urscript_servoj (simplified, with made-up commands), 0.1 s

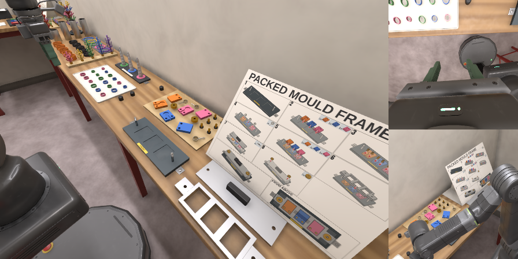R joints -54 23 91 0 66 59, 363 310 218, -1 0 -100, -10 -100 0, 64. Torso joints 437. Camera 193 -479 482, 57 44 -69, 63 -78 2
servoj([-0.9425, 0.3934, 1.5913, 0.0071, 1.1577, 1.0358])
rq_move(106)
set_torso([0.437])

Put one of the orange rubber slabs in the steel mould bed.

servoj([-0.8191, 0.3912, 1.6001, 0.0040, 1.1442, 0.9746])
rq_move(132)
